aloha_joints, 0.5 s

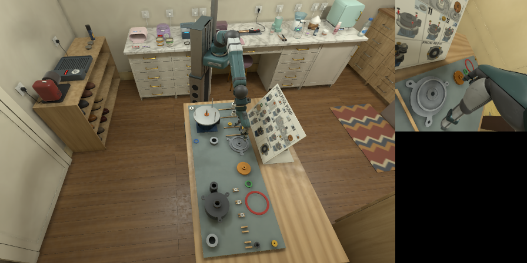R joints 62 57 61 24 -21, 411 -667 1018, -17 -16 -97, 70 -71 -1, 72, tips 15 -12 123, 15 105 124, 7 44 75. Torso joints 720. Base. Camera 455 -1424 1921, -24 58 -78, 93 38 0
[1.089, 0.995, 1.061, 0.411, -0.373, 0.75, 0.015, -0.012, 0.123, 0.015, 0.105, 0.124, 0.007, 0.044, 0.075, 0.720, 0.000, 0.000, 0.000]

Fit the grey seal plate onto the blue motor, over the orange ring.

[1.079, 1.140, 1.020, 0.293, -0.396, 0.75, 0.016, -0.012, 0.123, 0.015, 0.105, 0.124, 0.007, 0.044, 0.075, 0.720, 0.000, 0.000, 0.000]
